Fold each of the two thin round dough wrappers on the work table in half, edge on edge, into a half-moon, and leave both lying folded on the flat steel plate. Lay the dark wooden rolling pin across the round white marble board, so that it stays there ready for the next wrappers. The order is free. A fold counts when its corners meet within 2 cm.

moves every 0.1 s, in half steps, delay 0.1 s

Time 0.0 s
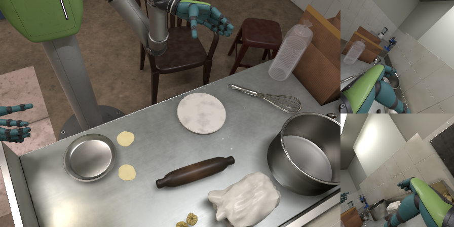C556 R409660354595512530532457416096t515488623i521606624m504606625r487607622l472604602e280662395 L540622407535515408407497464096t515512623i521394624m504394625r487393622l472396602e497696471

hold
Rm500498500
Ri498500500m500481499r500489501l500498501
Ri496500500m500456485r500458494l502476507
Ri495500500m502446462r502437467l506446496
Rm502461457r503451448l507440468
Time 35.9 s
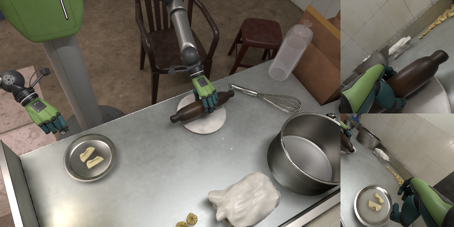C556 R418703368528593478574464443013t517527606i517567607m506543574r490540566l478539560e303653374 L549729413515594471455533583053t514489624i520421625m504421625r487420621l472420609e511673528

hold
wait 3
L500498500
L500500500
hold
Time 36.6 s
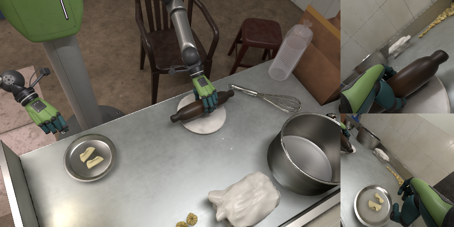C556 R418703368528593478574464443013t517527606i517567607m506543574r490540566l478539560e303653374 L550730414515594471455533583053t514489624i520421625m504421625r487420621l472420609e511673529

hold
hold
L498498501t500454486m501514497l500503500
L498502501
L500506500
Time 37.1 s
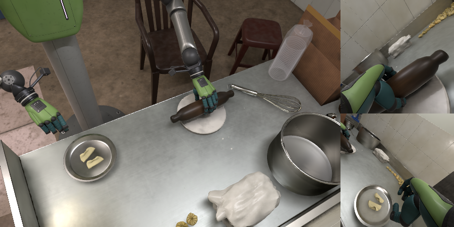C556 R418703368528593478574464443013t517527606i517567607m506543574r490540566l478539560e303653374 L549730414515594471455533583053t514489624i520421625m504421625r487420621l472419609e511673529

L500506500
L500506500l500504500
L500504500
L500496500
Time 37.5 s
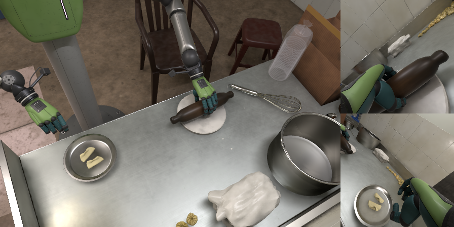C556 R418703368528593478574464443013t517527606i517567607m506543574r490540566l478539560e303653374 L550732414515594471455533583053t514489624i520421625m504421625r487420621l472420609e510674528

Lt501454486l501505501
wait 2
Ll500503500
hold
L498500501t500459489i501521496m501512497r500506499
Lt499480497i500509499m500506499r500503500l500501500
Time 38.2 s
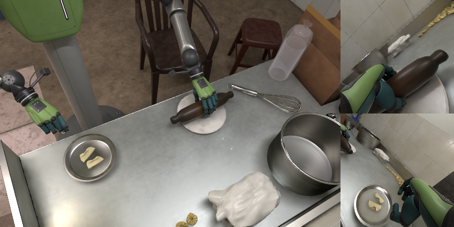C556 R418703368528593478574464443013t517527606i517567607m506543574r490540566l478539560e303653374 L550732414515595471455533583053t514489624i520421625m504421625r487420621l472420609e510674528

Lt500501500i499500500m499500500r500499500l500500501
L500500500t500501500i499499500m500499500l500499500
Lt500501500i500499500m500499500r500498500l500499500
Lt500502500i500498500m501498500r500498500l500498500
Lt500504500i500496500m500496500r500496500l500497500
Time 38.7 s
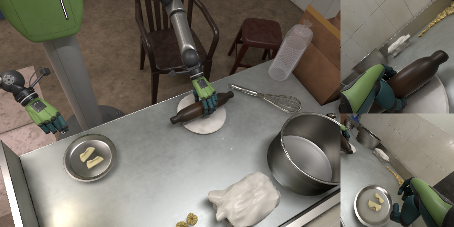C556 R418703368528593478574464443013t517527606i517567607m506543574r490540566l478539560e303653374 L550732414515595471455533583057t514491624i520419625m504419626r487418622l472418609e510674528

Lt500509500i500490500m500490500r500491500l501494500
Lt500514499i501487500m500487500r500487500l501490498
Lt501515499l501492498
Lt501514499i501497500r500496500l500494498
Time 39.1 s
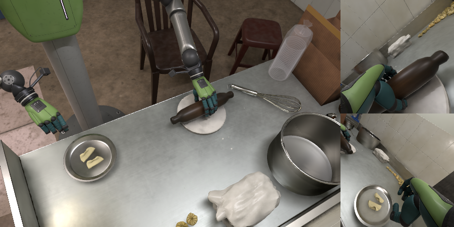C556 R418703368528593478574464443013t517527606i517567607m506543574r490540566l478539560e303653374 L550731414515594471455533583072t515495624i520408626m504409626r487408622l473410609e510674528

Lt501512499m500499500l499496499
hold
Lt500509498
hold
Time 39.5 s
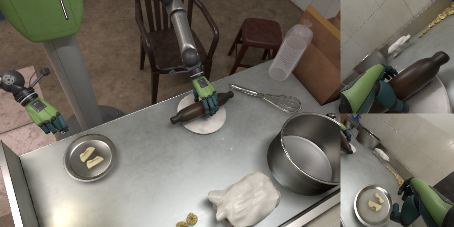C556 R418703368528593478574464443013t517527606i517567607m506543574r490540566l478539560e303653374 L550731413515594471455533583083t515503625i521405626m504404626r487404622l472405607e511674528

hold
Lt500507498
hold
L497496505t500506498
L495476507
L495452507t500499500
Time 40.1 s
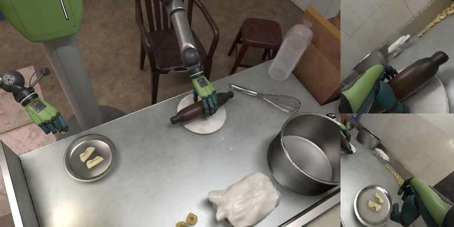C556 R418703368528593478574464443013t517527606i517567607m506543574r490540566l478539560e303653374 L549730414515595472455532583089t515508623i521405626m504404626r487404622l472405607e511673529

L495434509t500494502
L494430518
L491434530t500496501
L485440548
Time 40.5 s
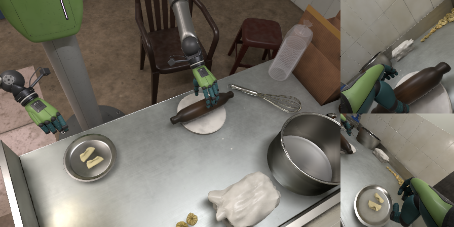C556 R418703368528593478574464443013t517527606i517567607m506543574r490540566l478539560e303653374 L548716417515594471455533583084t515503624i521405626m504404626r487404622l472405607e513665533

L482444566
L481450578e453480572
L482454579e433508570
L485462567e434526555
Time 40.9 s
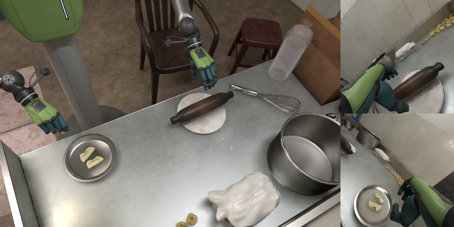C556 R418703368528593478574464443013t517527606i517567607m506543574r490540566l478539560e303653374 L544705432515594471455533583083t515502625i521405626m504404626r487404622l472405607e507658547

L488472551e445526537
L493484529e467516519
hold
hold
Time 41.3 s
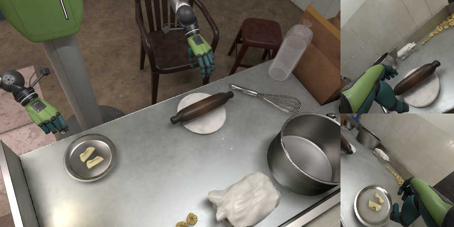C556 R418703368528593478574464443013t517527606i517567607m506543574r490540566l478539560e303653374 L542699441515594471455533583083t515502625i521405626m504404626r487404622l472405607e495662556

hold
hold
L500500500
hold
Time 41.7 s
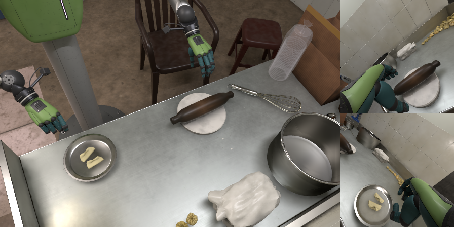C556 R418703368528593478574464443013t517527606i517567607m506543574r490540566l478539560e303653374 L542699441515594471455533583083t515502625i521405626m504404626r487404622l472405607e495662556

hold
hold
hold
hold
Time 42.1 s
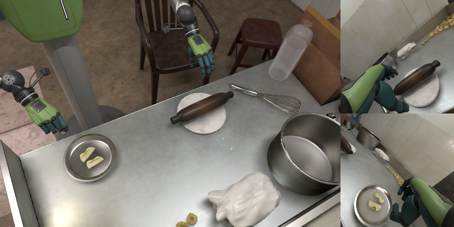C556 R418703368528593478574464443013t517527606i517567607m506543574r490540566l478539560e303653374 L542699441515594471455533583083t515502625i521405626m504404626r487404622l472405607e495662556

done
